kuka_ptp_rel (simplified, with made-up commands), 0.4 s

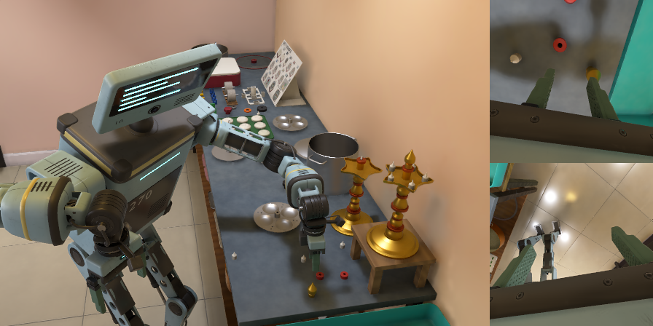R joints 16 122 21 118 124 -85 35, 373 -374 383, 0 0 -100, 0 -100 0, 110. L joints 86 33 -67 85 -117 90 82, 571 206 97, 9 -1 -100, 59 -81 6, 48. Torso joints 435. Base. Camera 994 -837 1169, -46 71 -54, 84 55 0

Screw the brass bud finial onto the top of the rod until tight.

R: PTP_REL {A1 0.00, A2 0.05, A3 0.04, A4 0.05, A5 0.04, A6 0.02, A7 0.07}
L: PTP_REL {A1 1.57, A2 -11.07, A3 -1.02, A4 -14.79, A5 -0.58, A6 0.88, A7 4.59}
